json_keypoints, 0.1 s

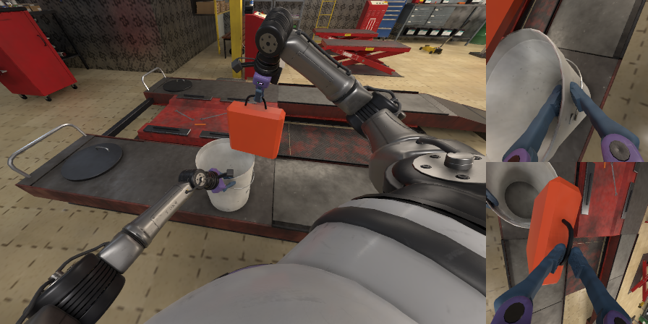R 526 -415 611, 41 -21 -88, 50 -76 42, 7. L 481 -250 295, 9 -71 -70, -96 12 -25, 4. Camera 106 -47 860, 56 -40 -72, -58 -81 0
{"right": {"points": [476.4, -389.4, 716.9, 519.3, -404.9, 605.0, 532.8, -425.3, 616.3]}, "left": {"points": [469.5, -165.3, 378.9, 469.3, -249.0, 292.0, 492.1, -251.9, 298.1]}}

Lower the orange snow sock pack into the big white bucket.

{"right": {"points": [497.6, -356.7, 718.2, 545.8, -366.7, 608.3, 558.4, -380.3, 617.0]}, "left": {"points": [469.1, -164.9, 378.9, 471.2, -248.9, 292.7, 490.3, -251.4, 297.8]}}
